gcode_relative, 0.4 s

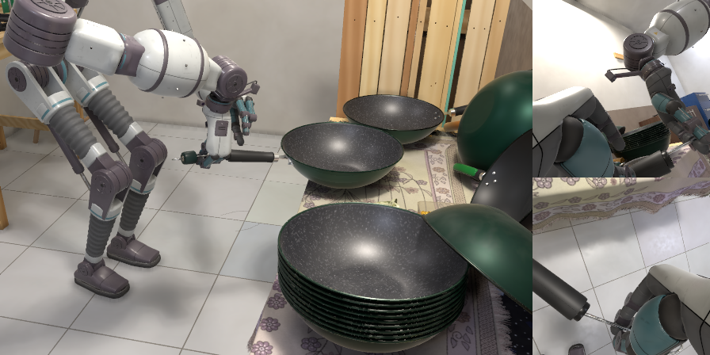R 527 -197 686, -64 34 -69, 43 -58 -69, 0, tips 20 51 152, 30 66 155, 6 63 155. L 575 -63 704, 47 -69 -55, -52 28 -80, 14, tips 21 -34 153, 23 -82 155, 8 -55 93. Base. Camera 1251 -1411 1347, -36 81 -46, 91 42 2

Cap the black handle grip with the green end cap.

T2 G91 G1 X-9.7 Y-13.8 Z0.6 A-1.6 B-0.9 C-1.3 S14.2
